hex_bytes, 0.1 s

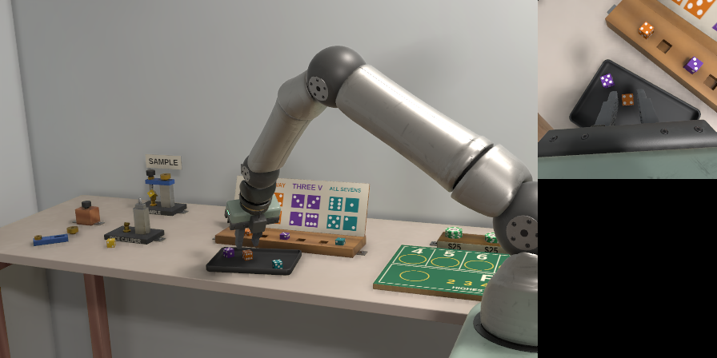R -74 527 1565, -19 85 49, 93 0 35, 28. Base. Camera 1374, -1 24 97, 100 5 0

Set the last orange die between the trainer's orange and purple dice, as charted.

7DD7FC827800800800BE3800800800
